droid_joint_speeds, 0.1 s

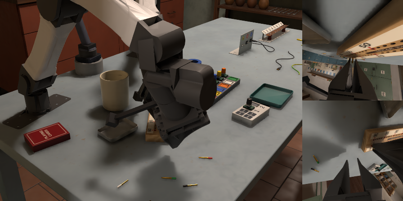R joints -9 36 76 62 59 -43, 478 -305 41, 16 50 -85, -61 73 32, 26. L joints 59 63 39 30 103 11, 425 -248 34, 56 -50 -66, 67 74 1, 13. Camera 720 -833 441, -43 77 -46, 87 49 0

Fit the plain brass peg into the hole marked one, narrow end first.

[0.01, 0.02, -0.03, 0.01, 0.03, 0.03, 0.66, 0.00, -0.01, 0.00, 0.01, 0.00, 0.00, 0.77]
